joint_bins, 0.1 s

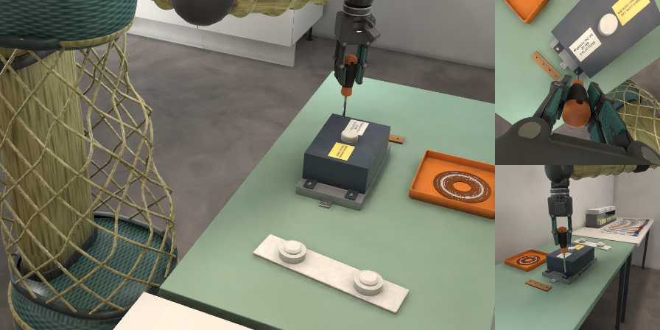R joints 87 18 82 92 -93 -81 -49, 735 97 1012, -1 0 -100, -84 -55 0, 30. Torso joints 806. Camera 1088 -1362 1701, -32 78 -54, 92 40 3

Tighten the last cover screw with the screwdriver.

128 128 129 129 128 127 90 48 126
